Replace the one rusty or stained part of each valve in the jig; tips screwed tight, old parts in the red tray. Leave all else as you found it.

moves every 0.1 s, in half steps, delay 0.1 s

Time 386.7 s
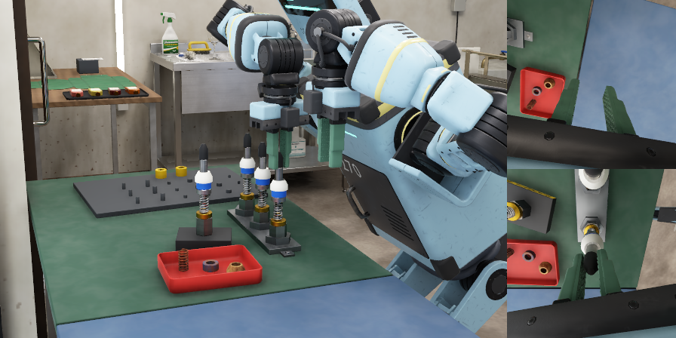C516 R512594594500600501583499556017e485530666 L531579539500600501535500407032e588557501

R500498500498516501500e535460505
R499496498498514501500e535464505
hold
R500500500500498500500
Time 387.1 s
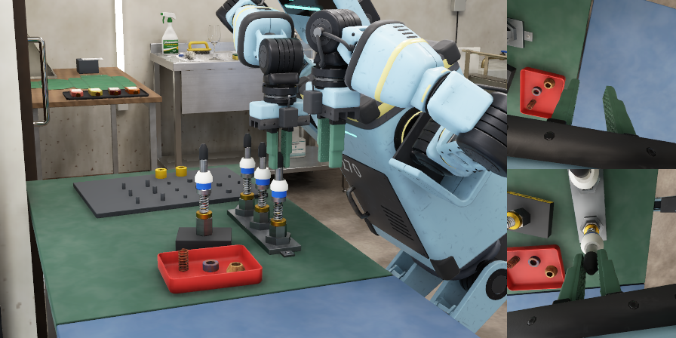C516 R512595594500600500588500547017e491523667 L531579539500600501535500407032e588557501

hold
hold
hold
hold
R500500500500500500516
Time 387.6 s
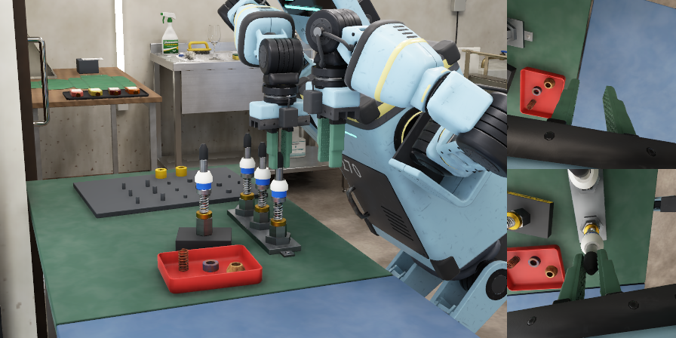C516 R512595594500600500588500547017e491523667 L531579539500600501535500407032e588557501

hold
hold
hold
R500498500
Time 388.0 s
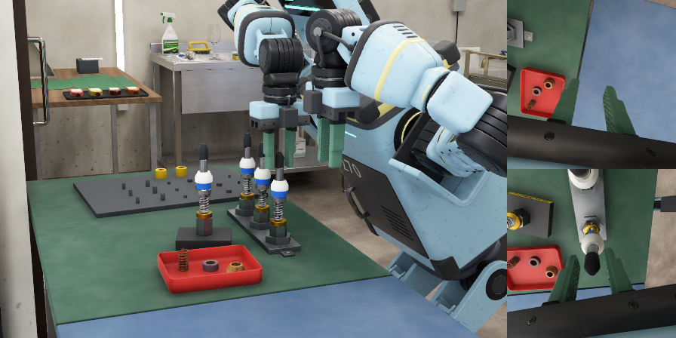C516 R512595594500600500588500547033e491523667 L531579539500600501535500407032e588557501

R500476500
R497448502500500500540
R488434517500500500540
R476432534500500500540e482494545
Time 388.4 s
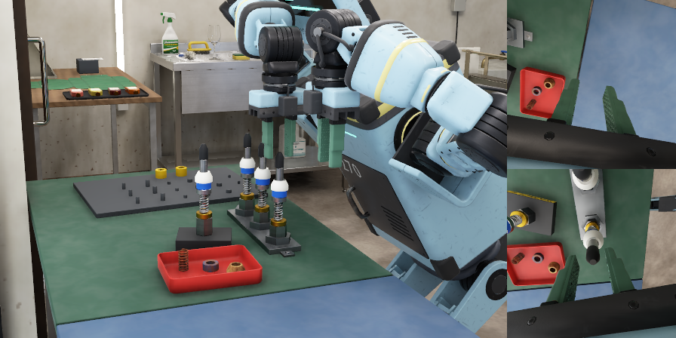C516 R512587594500600500588500547042e492521668 L531579539500600501535500407032e588557501

R458442556500500500531e462508561
R444454575e461508579
R439460581e463512585
R441460583e463520583
